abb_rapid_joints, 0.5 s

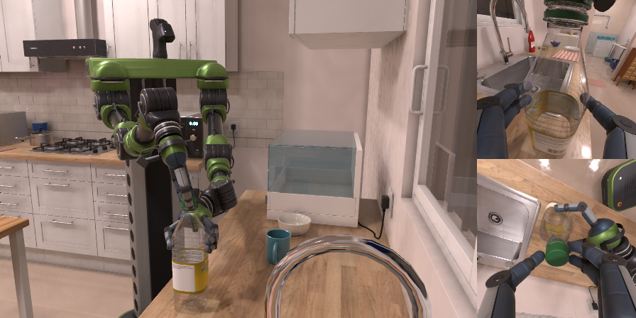R joints 4 70 51 2 -79 -162, 845 -234 277, 7 23 -97, -96 28 0, 35, tips 0 -26 145, 12 27 147, -12 25 146. L joints -25 54 35 75 -48 19, 843 -230 162, 83 -49 -25, -51 -86 0, 73, tips 0 45 145, 12 -45 146, -12 -46 146. Torso joints 616. Camera 1657 -572 558, -84 49 -21, 51 86 0
T_ROB_R: MoveAbsJ [3.6,69.6,51.5,2.1,-78.9,-161.8], vmax, fine, tool0;
T_ROB_R: g_MoveTo 35.5;
T_ROB_R: Set_thumb [0.0,-26.4,144.9];
T_ROB_R: Set_index [11.5,27.1,146.7];
T_ROB_R: Set_middle [-11.5,25.3,146.3];
T_ROB_L: MoveAbsJ [-24.6,54.4,35.5,75.1,-47.9,19.3], vmax, fine, tool0;
T_ROB_L: g_MoveTo 73.2;
T_ROB_L: Set_thumb [0.0,45.0,144.9];
T_ROB_L: Set_index [11.5,-45.0,146.5];
T_ROB_L: Set_middle [-11.5,-45.6,146.4];
Set_torso [615.9];

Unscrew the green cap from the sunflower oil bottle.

T_ROB_R: MoveAbsJ [-4.1,74.0,42.1,-38.5,-95.8,-102.0], vmax, fine, tool0;
T_ROB_R: g_MoveTo 40.6;
T_ROB_R: Set_thumb [0.0,-29.1,145.0];
T_ROB_R: Set_index [11.5,29.2,146.7];
T_ROB_R: Set_middle [-11.5,28.3,146.2];
T_ROB_L: MoveAbsJ [-24.6,54.4,35.3,75.4,-48.0,19.2], vmax, fine, tool0;
T_ROB_L: g_MoveTo 58.6;
T_ROB_L: Set_thumb [0.0,16.3,139.3];
T_ROB_L: Set_index [11.5,-20.2,143.5];
T_ROB_L: Set_middle [-11.5,-20.6,143.5];
